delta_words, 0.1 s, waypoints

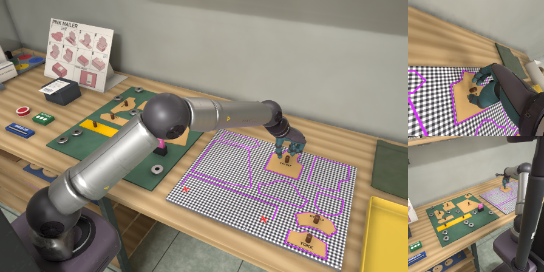R 273 695 790, 0 100 0, 90 0 43, 30, tips 15 24 124, 24 70 125, 6 69 125, -10 41 64, -21 39 58. Base. Camera 746, -1 61 79, 100 1 0

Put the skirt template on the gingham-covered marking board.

R left 45 up 30 away 23 open 1t500500500i500500500m500500500r500500501l500500502 B500500500
